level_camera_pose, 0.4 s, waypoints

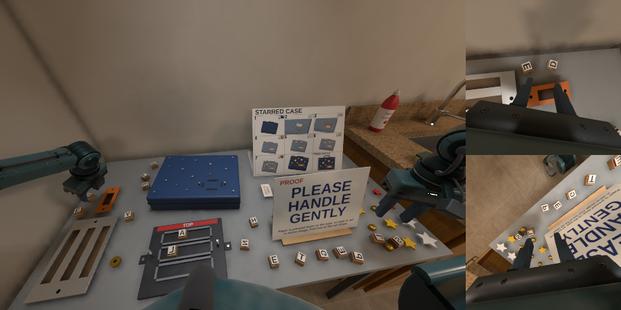R 390 362 222, 0 100 0, -96 0 29, 42. L -510 469 373, -45 89 8, 17 0 98, 42. Base. Camera 549, 0 62 78, 100 0 0
R598591306500600500404500529042 L373617343455589508517500598042 B500500500

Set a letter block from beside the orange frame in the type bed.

L360622350451586512521499598042
